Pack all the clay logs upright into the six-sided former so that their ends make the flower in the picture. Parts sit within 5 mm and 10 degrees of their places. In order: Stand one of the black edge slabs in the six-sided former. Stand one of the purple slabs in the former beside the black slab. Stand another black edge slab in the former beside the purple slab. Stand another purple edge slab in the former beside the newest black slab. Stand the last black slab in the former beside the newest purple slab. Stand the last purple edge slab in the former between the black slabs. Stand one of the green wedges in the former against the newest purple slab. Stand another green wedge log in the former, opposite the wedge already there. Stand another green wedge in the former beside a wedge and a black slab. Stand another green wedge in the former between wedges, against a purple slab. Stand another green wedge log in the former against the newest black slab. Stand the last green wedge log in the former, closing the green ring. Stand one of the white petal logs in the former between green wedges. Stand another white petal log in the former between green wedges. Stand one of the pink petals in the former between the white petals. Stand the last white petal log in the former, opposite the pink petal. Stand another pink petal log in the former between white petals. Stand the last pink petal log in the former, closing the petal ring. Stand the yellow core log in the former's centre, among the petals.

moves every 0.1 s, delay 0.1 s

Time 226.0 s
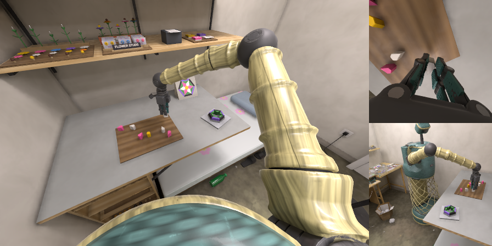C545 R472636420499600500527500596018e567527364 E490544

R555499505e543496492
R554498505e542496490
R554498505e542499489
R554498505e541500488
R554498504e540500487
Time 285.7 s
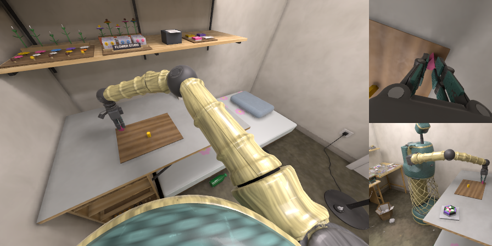C545 R392649398500600500450500587018e499553359 E490544

hold
hold
R499500499
hold
hold
hold
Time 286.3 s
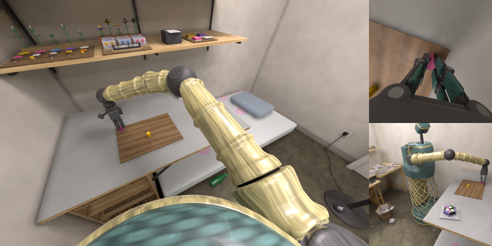C545 R392649397500600500450500587018e498553359 E490544

R499490499
R499479499e503490499
R500472500e504487499
R501472501e504487499
R501483501
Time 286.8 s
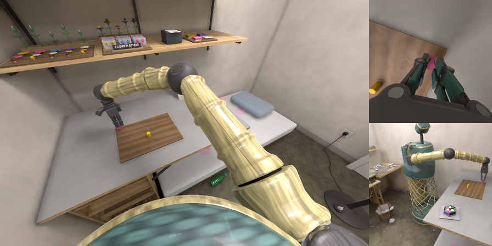C545 R391640397500600500450500587018e500547359 E490544

R500495500
hold
hold
R515499502500502500500
R531499506500504500500
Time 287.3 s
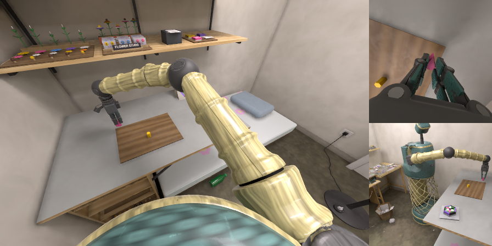C545 R392637397500600500451500587018e502546359 E490544

R543498509500506500500e539485511
R550499509500507500500e544486512
R551499510499507500500e546486510
R552498511499508500500e545486508
R553498511499508499500e544487506
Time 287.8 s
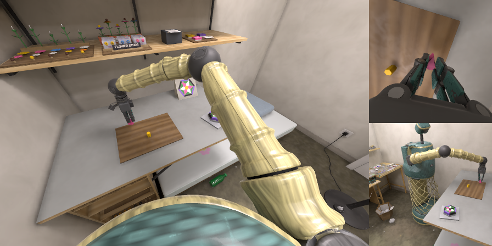C545 R417637402499600500461500592018e526537365 E490544

R553498511500507499500e544489505
R552499511500507499500
R553499511499508500500
R552499510499508500500e543491500
R552499510500507499500e543494499
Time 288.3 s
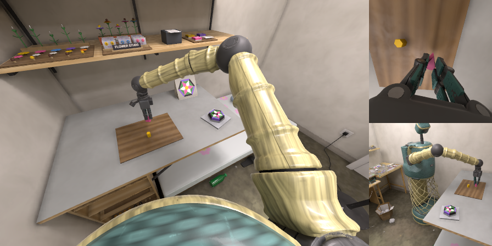C545 R446636408499600500475500597018e550531366 E490544

R552498511500507499500
R551498511500507500500
R551498510500507500500e541495495
R552499510499508499500e540498494
R553500511499508499500e539497492
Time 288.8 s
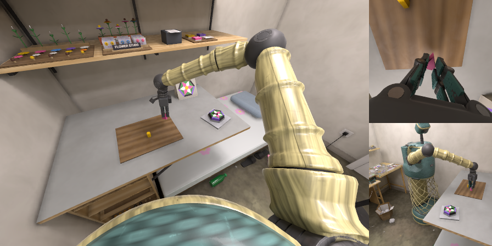C545 R471636413499600501487499599018e569528364 E490544

R552499510500507500500e539497491
R551498510500507500500e538498490
R551498510500507499500e536499490
R550499510500507499500e535500489
R552499511500508499500e535501488
